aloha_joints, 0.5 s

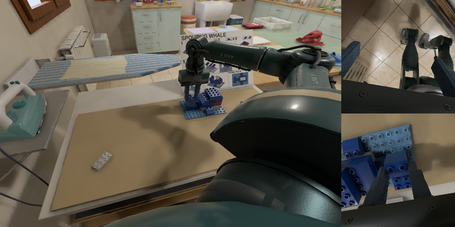R joints 63 84 -65 95 -93 88 43, 400 -497 916, 0 0 -100, 53 85 0, 30. L joints -6 121 33 125 -50 91 -133, 300 282 1125, 0 0 -100, 0 -100 0, 110. Torso joints 373. Base. Head -45 43. Camera 87 -58 1307, 52 -52 -68, -71 -71 0
[-0.099, 2.112, 0.581, 2.187, -0.875, 1.589, -2.329, 1.00, 1.106, 1.458, -1.137, 1.661, -1.625, 1.544, 0.754, 0.28, 0.373, 0.000, 0.000, 0.000, -0.787, 0.743]

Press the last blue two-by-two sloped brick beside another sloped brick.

[-0.098, 2.112, 0.582, 2.186, -0.874, 1.590, -2.329, 1.00, 1.115, 1.458, -1.128, 1.659, -1.618, 1.564, 0.752, 0.38, 0.373, 0.000, 0.000, 0.000, -0.786, 0.743]
